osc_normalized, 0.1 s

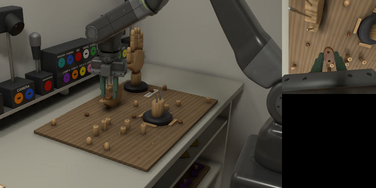R 630 -84 108, 0 0 -100, -97 -23 0, 28. Base. Camera 55 940 585, 38 -85 -38, -91 -42 3

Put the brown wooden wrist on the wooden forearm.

[-0.124, -0.071, 0.054, 0.001, -0.007, -0.071, 0.99, 0.000, 0.000, 0.000]
